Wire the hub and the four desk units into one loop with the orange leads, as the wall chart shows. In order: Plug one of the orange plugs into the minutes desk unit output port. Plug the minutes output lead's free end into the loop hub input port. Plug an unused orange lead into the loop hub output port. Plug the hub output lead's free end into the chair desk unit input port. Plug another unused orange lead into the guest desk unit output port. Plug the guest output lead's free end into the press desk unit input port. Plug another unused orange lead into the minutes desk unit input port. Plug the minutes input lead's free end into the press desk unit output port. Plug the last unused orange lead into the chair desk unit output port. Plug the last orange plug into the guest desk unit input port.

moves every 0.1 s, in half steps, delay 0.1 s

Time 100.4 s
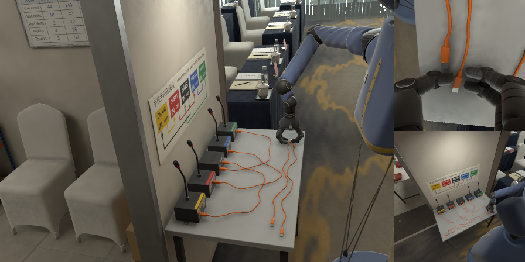C527 R606768720502600508402500522017t500479659i515519660m485519660e662630787

Rt500503500i500495500m500495500
Rt500504500i500495500m500495500
Rt500504500i500495500m500495500
Rt500499500i500495500m500499500
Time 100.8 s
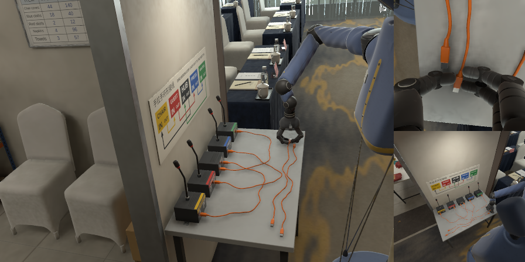C527 R606768720502600508402500522009t500482659i515514661m485514661e662630787

Rt500503498i500496498m500496498
Rt500511494i500491495m500491495
Rt500517490i500487492m500486492
Rt500518489i500486492m500485492
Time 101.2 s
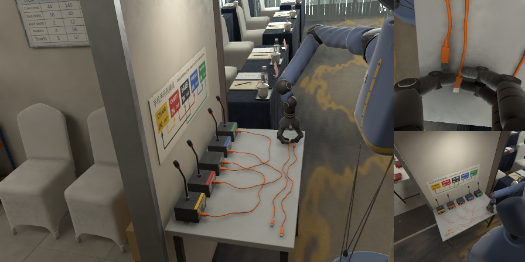C527 R606768720502600508402500522006t500483659i515512660m485513660e662630787

Rt500518489i500486492m500484491
hold
hold
R501482498500498500500
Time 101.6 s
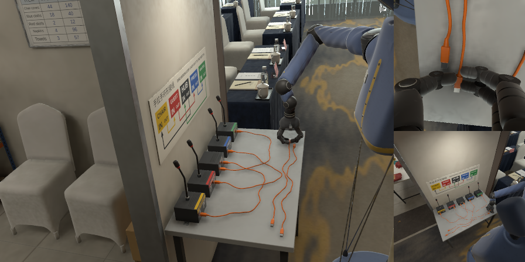C527 R606768720502600508402500522005t500484659i515511660m485513660e662630787

R498466499500496500500
R490454500500488500500
R482448502500478500500
R472450505499470502500
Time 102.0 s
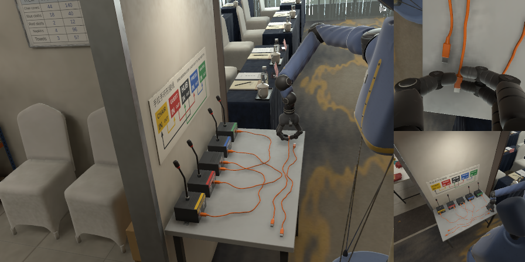C527 R604761720501600508401500515005t500484659i515511660m485513661e663628788

R467458509500466500500
R463474511500464500500
R459490510499464502500e496490499
R459496510499464502500
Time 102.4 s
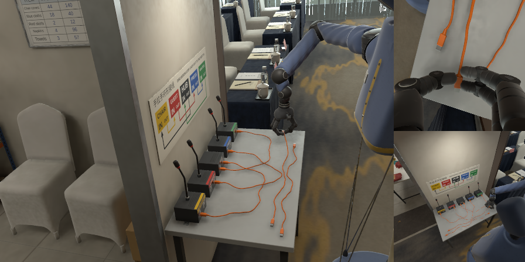C527 R596754723499600507401499489005t500484659i515511660m485513661e664625788

R457496509499464502500
R459498510500464500500
R459498510500464500500
R459498510499464502500
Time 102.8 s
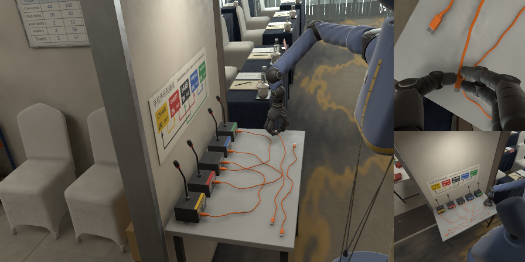C527 R587754726497600505408499461005t500484659i515511660m485513661e661624788

R459498510499466502500
R459498510499466502500
R459496510499464502500e485492497
R458496512499464502500
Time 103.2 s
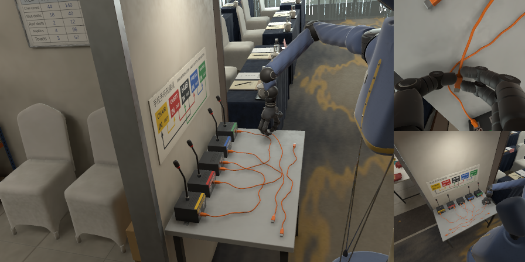C527 R577755729496600503422498438005t500484659i515511660m485513660e658624787

R456498510499464502500
R459498510500464500500
R459496510500464500500
R457496509499466502500
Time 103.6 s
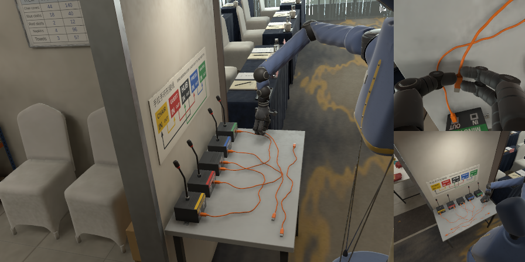C527 R567755732495600501442498418005t500484659i515511660m485513661e652623786

R459498510499466502500
R458500512500466500500
R455504512500466500500e466496489
R450518511500472500500e456502483
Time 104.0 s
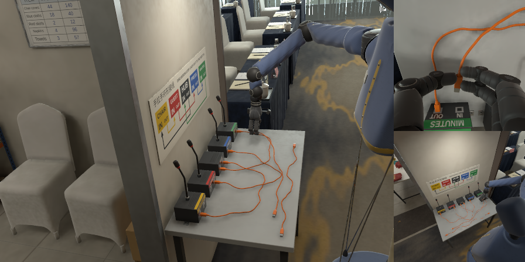C527 R557755735495600499466497406005t500484659i515511660m485513661e647623784

R446530514500478500500e452510481
R450528511500486500500
R456518510499492502500
R467508509
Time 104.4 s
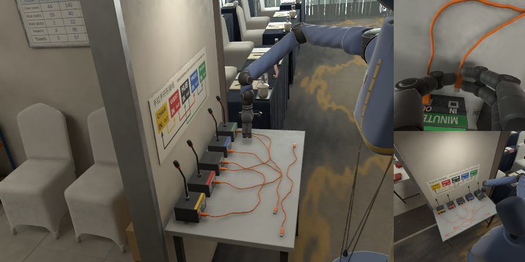C527 R546761738497600497480497402005t500484659i515511660m485513661e636624780

R475500507
R486496502502500501500
hold
hold
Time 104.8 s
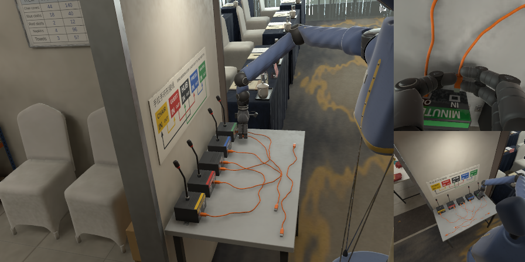C527 R541762740496600497481496402005t500484659i515511660m485513661e632625779

hold
R492498501500502503500
R482498505
R480498503502502501500
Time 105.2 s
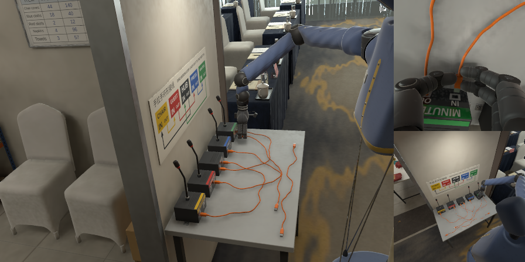C527 R539762740495600497480496402005t500484659i515511660m485513661e632625779

R482498502
R486496502
R490496503
R493496500
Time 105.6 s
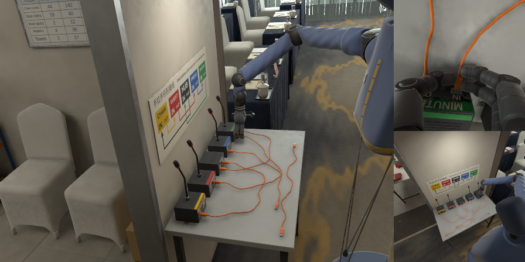C527 R536763742495600498480497402005t500484659i515511660m485513660e630625777

hold
hold
hold
R496496499
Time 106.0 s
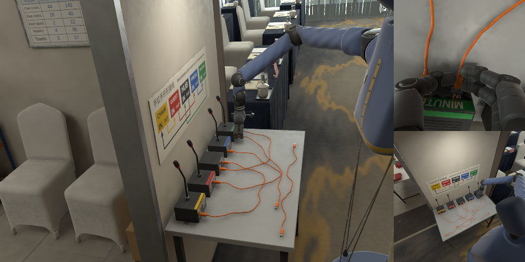C527 R535763742495600498480497402005t500484659i515511660m485513660e629625777

R489496502
R484496501
R482496502e486498492
R483496503e486498492
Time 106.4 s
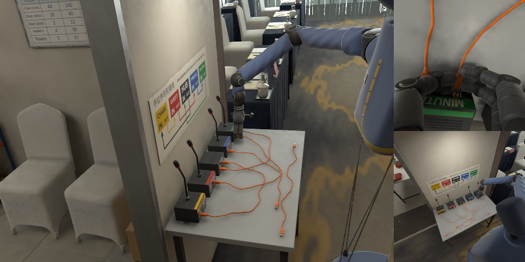C527 R534763742495600498480497402005t500484659i515511660m485513660e628626777

R490494500e495500497
R494496498e497502498
R498496499
R501496498
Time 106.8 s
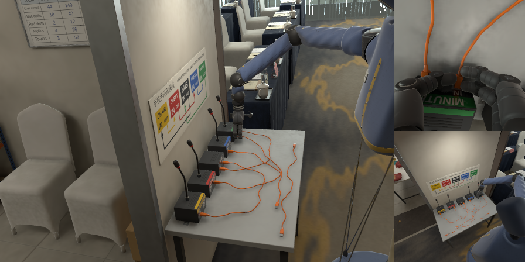C527 R533763742495600498480497402005t500484659i515511660m485513660e627625776

R502496497
R503496495
hold
R502496497
hold
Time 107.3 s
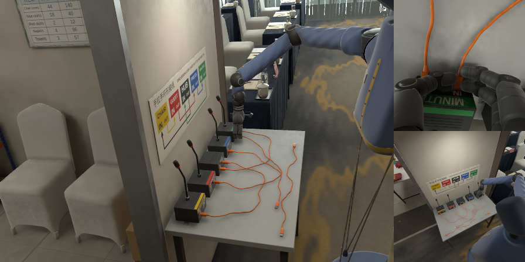C527 R533763742495600498480497402005t500484659i515511660m485513660e628625777

Rt500518488i500486492
Rt500513491i500491494m500488493
Rt500504497i500500498m500497498
Rt500498499i500506500m500504499
Rt500497499i500507500m500505499
Rt500497500i500506501m500504500
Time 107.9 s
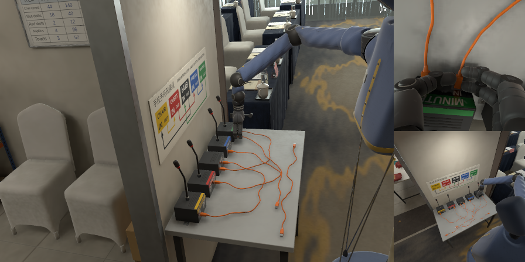C527 R534763742495600498480497402009t500483659i515514659m485515660e628625777

Ri500503500
hold
R502492497t500496500i500503500m500504500
R508478496t500494500i500507500m500507500
R515462493500496500500i500506500m500506500
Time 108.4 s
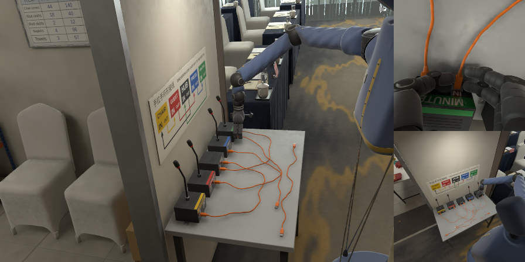C527 R534762742495600498480497402016t500480659i515519660m485519660e628625777

R524460480500486500500
R533466467500476500500t500497500i500502500m500502500
R537472451501468498500t500489502i500510500m500510500
R538476436501464498500t500486507i500518512m500518512e494486498
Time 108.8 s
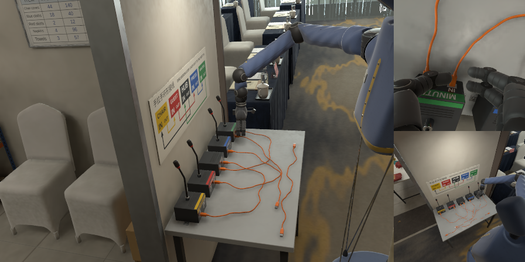C527 R538755738495600497490497401028t500474658i515524660m485525660e632622779

R530484416501466498500t500482516i500516516m500516516e480488491
R523490399501470498500t500486515i500510513e462500481
R516494391500472497500i500505507m500506507e448500473
R514500390500474497500i500503503
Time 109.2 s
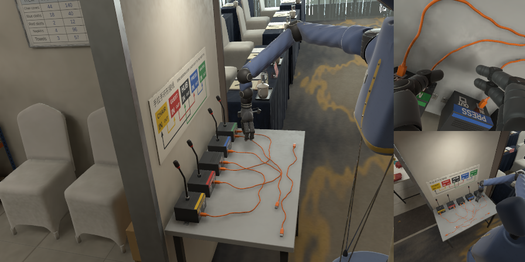C527 R544752720496600498516498401066t500455673i515543675m485543675e628619777

R513500392501476498500
R513498389500478500500
R514500390500478500500e437504458
R513500389501476498500
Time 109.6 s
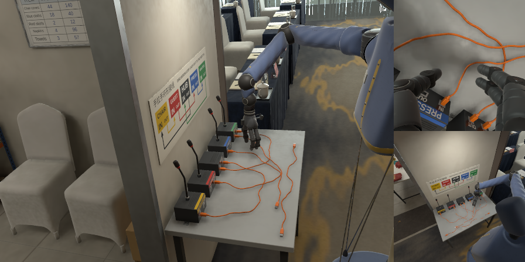C527 R546752696497600498534499406072t500452676i515546678m485547678e614621769

R510498389501476498500
R511498390498476499500
R513500392500476500500e433510438
R513500392500476500500e431504432
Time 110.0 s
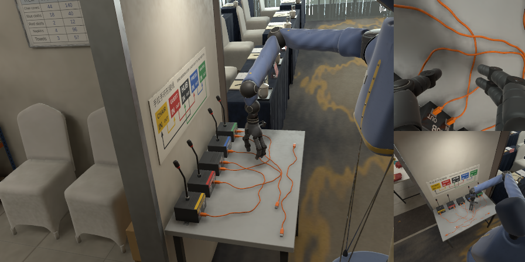C527 R548753671499600498551499414072t500452676i515546678m485547678e598622757

R514498387500476500500
R513500389501478498500
R511500390501478498500
R511500390500476500500e440508416
